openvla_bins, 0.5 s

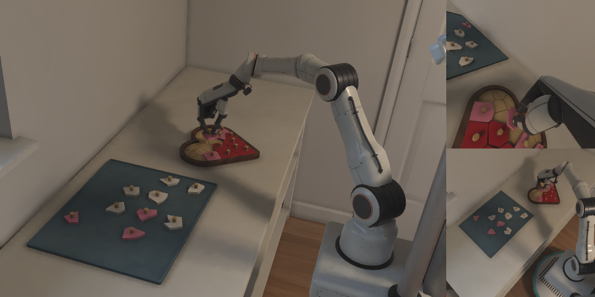R -48 -72 1934, -9 87 48, -99 -11 2, 0, tips 22 52 177, 23 83 179, 9 63 92, -14 60 81, -31 59 74. Base. Camera 1775, 7 -86 -50

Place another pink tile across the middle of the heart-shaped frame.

138 136 156 127 133 133 0 128 128 128 128 128 128 128 128 128 128 128 128 128 128 128 128 128 128
